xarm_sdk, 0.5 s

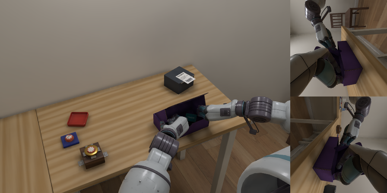R 704 -91 890, 88 1 -47, 7 99 14, 4, tips 20 38 153, 25 72 154, 8 53 80. L 703 83 885, 88 0 -47, -7 99 -13, 4, tips 19 -39 153, 24 -71 154, 9 -55 82. Base. Camera -22 488 1716, 71 -30 -64, -41 -91 -3
right.set_servo_cartesian([703.6, -91.4, 890.0, 163.4, 60.3, 161.4])
right.set_gripper_position(27)
right.move_thumb(19.6, 38.3, 152.5)
right.move_index(24.5, 71.8, 153.8)
right.move_middle(8.5, 53.2, 79.8)
left.set_servo_cartesian([703.1, 83.2, 884.9, -164.3, 60.6, -162.4])
left.set_gripper_position(29)
left.move_thumb(19.1, -38.8, 152.9)
left.move_index(24.4, -71.4, 154.1)
left.move_middle(8.7, -54.9, 81.7)
base.move(0.0, 0.0, 0.0)

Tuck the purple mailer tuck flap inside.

right.set_servo_cartesian([694.2, -91.7, 892.8, 163.4, 60.3, 161.5])
right.set_gripper_position(71)
right.move_thumb(21.7, 35.8, 153.6)
right.move_index(23.5, 78.6, 154.8)
right.move_middle(8.5, 53.8, 91.5)
left.set_servo_cartesian([692.7, 84.4, 888.8, -164.3, 60.6, -162.4])
left.set_gripper_position(73)
left.move_thumb(21.9, -36.5, 152.9)
left.move_index(23.1, -78.1, 154.6)
left.move_middle(8.7, -54.8, 89.4)
base.move(0.1, 0.0, 0.0)
